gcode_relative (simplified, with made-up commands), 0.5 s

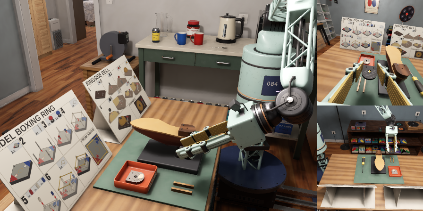R 829 -593 982, -27 -79 -55, -95 33 -1, 55. Base. Camera 1602 -733 1505, -90 5 -43, 6 100 1

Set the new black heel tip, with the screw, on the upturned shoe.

G91 G1 X-87.7 Y13.7 Z52.3 A0.0 B0.0 C0.0 S45.1
